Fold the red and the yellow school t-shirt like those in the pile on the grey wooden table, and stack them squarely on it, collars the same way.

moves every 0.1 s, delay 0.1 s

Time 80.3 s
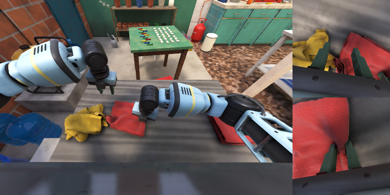C552 R493621308486599504595515474020e577569293 L448593333486599509599514501045e389542288 E500552

R506505498
R506506498500500498494
R505505499
R504506499499500498495
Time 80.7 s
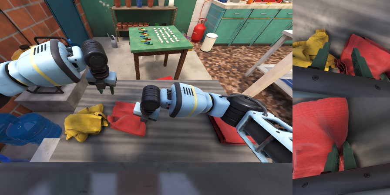C552 R494620308486599504596515475010e578569293 L448593333486599509599514501045e389542288 E500552

R504505500499500499495
hold
R503505500
hold
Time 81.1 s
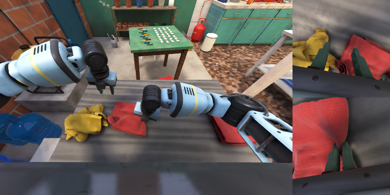C552 R495620308485599504596515475007e579569292 L448593333486599509599514501045e389542288 E500552

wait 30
R502500500499500498500
R501493500499500497500
R498484501500500496500
R496474502500501496500
